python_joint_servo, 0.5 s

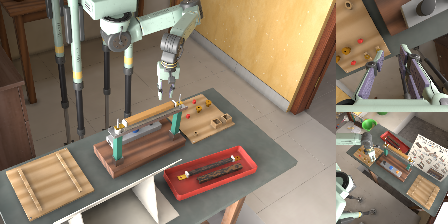R joints -83 103 72 134 68 93 -30, 540 69 148, 0 0 -100, -41 -91 0, 32. Torso joints 618. Base. Camera 1525 -690 1166, -58 46 -67, 55 83 10
arm.servo_j([-1.442, 1.796, 1.259, 2.343, 1.193, 1.629, -0.526])
arm.gripper.move(0.032)
torso.move(0.618)
base.move(0.000, 0.000, 0.000)

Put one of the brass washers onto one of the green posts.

arm.servo_j([-1.640, 1.719, 1.497, 2.422, 1.420, 1.510, -0.774])
